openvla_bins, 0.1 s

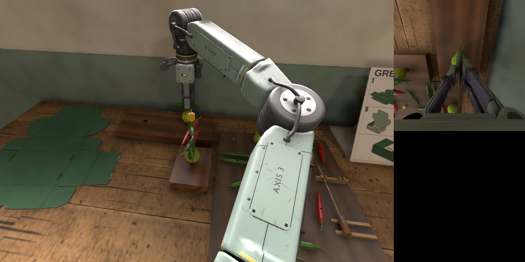R -32 -101 675, -1 76 65, 14 -65 75, 12. Base. Camera 1358, 0 -76 -65

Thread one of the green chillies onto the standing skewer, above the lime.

128 128 128 128 128 128 57 128 128 128
